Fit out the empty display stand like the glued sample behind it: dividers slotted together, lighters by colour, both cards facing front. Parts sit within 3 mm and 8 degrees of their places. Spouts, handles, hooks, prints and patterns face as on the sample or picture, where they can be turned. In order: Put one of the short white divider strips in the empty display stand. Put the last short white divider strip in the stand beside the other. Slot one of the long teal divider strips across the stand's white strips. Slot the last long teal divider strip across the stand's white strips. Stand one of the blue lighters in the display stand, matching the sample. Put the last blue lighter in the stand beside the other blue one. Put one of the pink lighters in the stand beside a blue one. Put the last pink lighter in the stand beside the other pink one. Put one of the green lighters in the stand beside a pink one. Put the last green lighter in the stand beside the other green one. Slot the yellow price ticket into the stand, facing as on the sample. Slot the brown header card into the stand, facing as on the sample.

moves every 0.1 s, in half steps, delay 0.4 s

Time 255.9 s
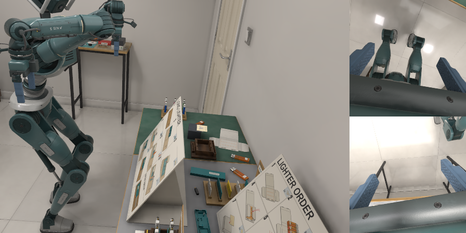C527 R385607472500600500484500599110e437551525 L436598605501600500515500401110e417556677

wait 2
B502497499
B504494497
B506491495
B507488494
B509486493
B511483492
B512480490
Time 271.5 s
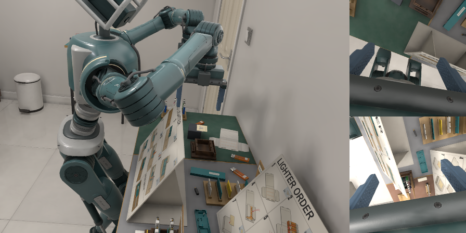C527 R529590441500600500600500501110e491560381 L523590522501600500520500402110e500548593

R558540510500500500460 L469518582
R569552511500500500460 L466520595e445526586
R573562512500500498460 L463522600e433528587
R565574510500500498460 L462522601e426532583
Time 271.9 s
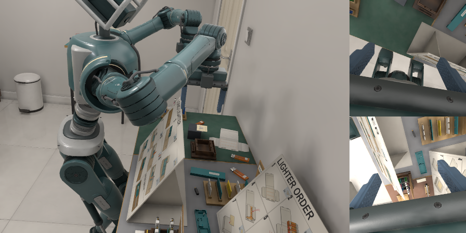C527 R533593442500600500600500501091e493560382 L520592530501600500520500402110e496550601

R553584507500500498460 L462522602e418536576
R536592503500500498460 L463520600e412536568
R519598501 L463520600
R509598502 L462520601
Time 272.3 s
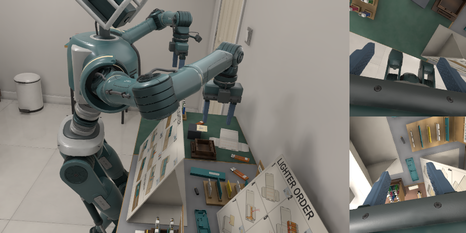C527 R549609445500600500600500501050e500559387 L511597555501600499520499402110e482556620

R504598499e514542498 L462522601
R502598500500502500500e514546498 L464522602
R500594500 L463520600
R500578500 L464520596
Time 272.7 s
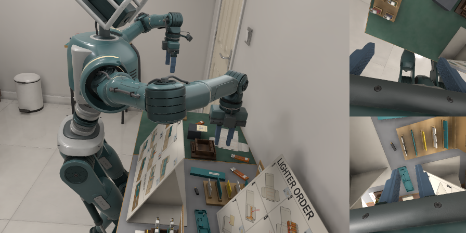C527 R553628445500600500600500502019e505564388 L504601574501600499520499402110e461566634

R500562500 L467518589
R502542500 L476514568
R501524498 L485510545
R500512498 L492506525
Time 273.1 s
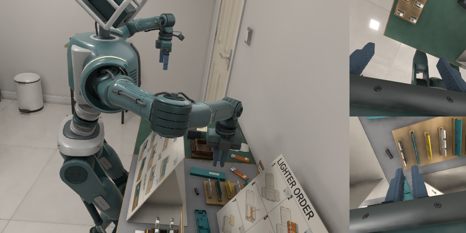C527 R553648445500600500600500501015e508572389 L496606597501600500520499402110e438576639

hold
hold
hold
hold
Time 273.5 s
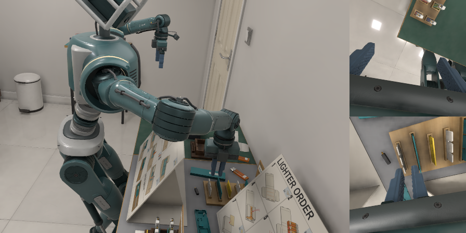C527 R553654445500600500600500501015e509574389 L492609608501600500520500402110e428580639

R496510501498498500500
R490522502498496500500
R486534503
R486540503500496500500e504522501
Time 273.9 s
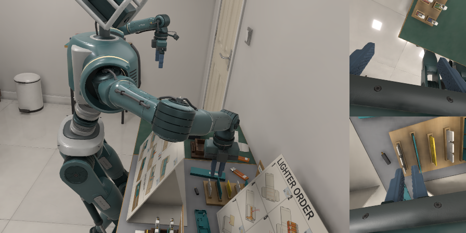C527 R553655445500600500600500501015e509574389 L492608608501600500520500402110e428580639

R490544501e504528501
R496544499e508526506
R500534500498500500500
R500522500
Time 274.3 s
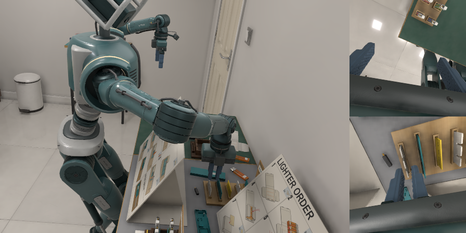C527 R550662446499600499600501504015e510576390 L492608608501600500520500402110e428579639

R500512500
hold
hold
R500500500500500500485 L500500500
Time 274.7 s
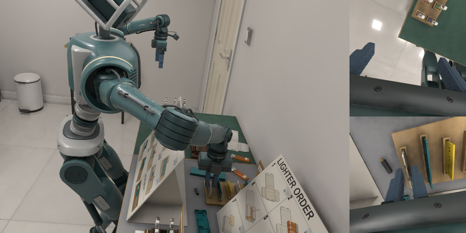C527 R550669446499600499600501504015e512580391 L492608608501600500520500402110e428580639

hold
hold
hold
hold
hold
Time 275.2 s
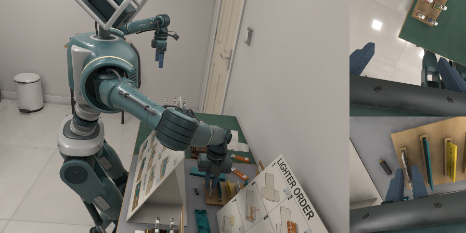C527 R550669446499600499600501504010e512580391 L492608608501600500520500402110e428580639

R500488500
R500474500500498500500
R500462506502490500500
R501454512500482500500
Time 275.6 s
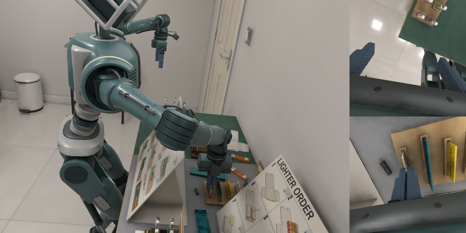C527 R550669446499600499600501504001e512580391 L492608608501600500520500402110e428580639

R503456528500474500500
R503464545500468500500
R504472555500466500500
R503480559500466500500e537482538
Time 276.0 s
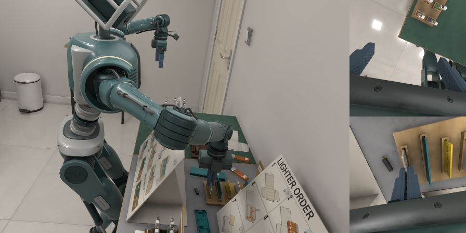C527 R550663447499600499600501509001e511578390 L492608608501600500520500402110e428580639

R503484561500464500500
R504488563500464500500
R503492561500466500500
R504494563500466500500
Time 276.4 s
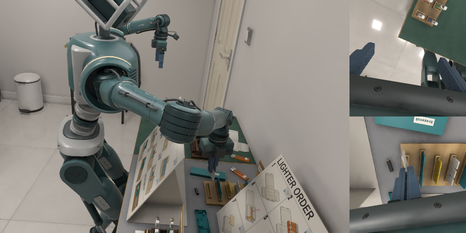C527 R551655458500600499593501536001e517575396 L492608608501600500520500402110e428580639

R503494561500466500500
R504492563502466500500
R503492561502466500500
R503492561500466500500
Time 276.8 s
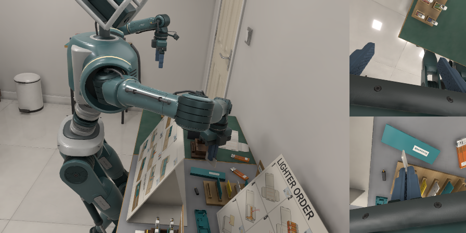C527 R551653472500600499580501560001e525573406 L492608608501600500520500402110e428580639

R501494562500464500500e524492556
R504494563500464500500
R503492561500466500500
R503492561502466500500
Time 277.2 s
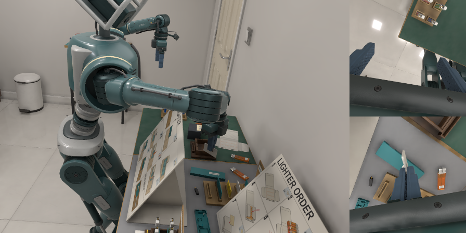C527 R552652484500600499564500577001e531573417 L492608608501600500520500402110e428580639

R503494561502466500500
R504496563500466500500
R503500561500466500500
R502504557500466500500
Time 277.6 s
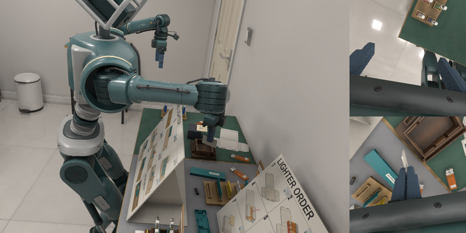C527 R553650499500600500538500592001e535572429 L492608608501600500520500402110e428579639

R503512545500472498500
R502522531501478498500
R502522514502486500500
R501518504500494500500
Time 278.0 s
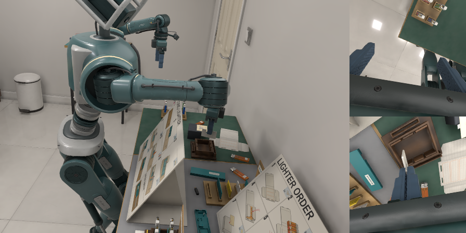C527 R553650511500600500516500599001e538574441 L492608608501600500520500402110e428579639

R500510500
R500504500
hold
hold
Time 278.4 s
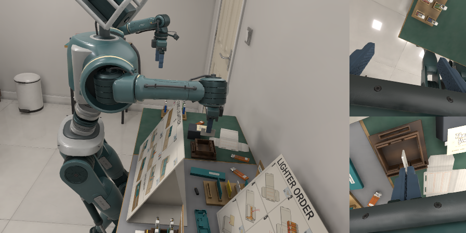C527 R553654517500600500501500600001e539577446 L492608608501600500520500402110e428579639

hold
R498504500
R496508501500498500500
R494510501
R494508500499498502500
R494508500
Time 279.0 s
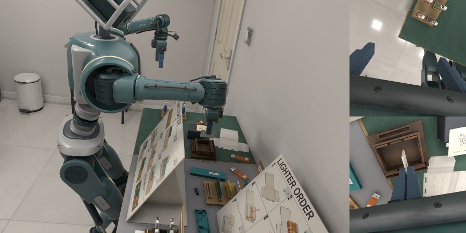C527 R553655517500600500501500600001e539577446 L492608608501600500520500402110e428579639

R496510501
R496512501
R496510501500498500500
R498510500
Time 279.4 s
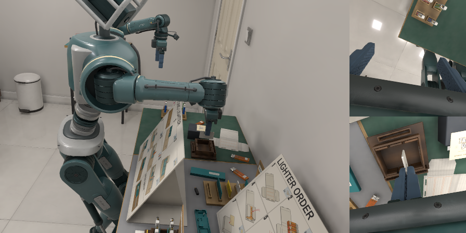C527 R552657517499600499500501600001e539578446 L492608608501600500520500402110e428579639

R498510500
R498510500
R498510500
R500512498
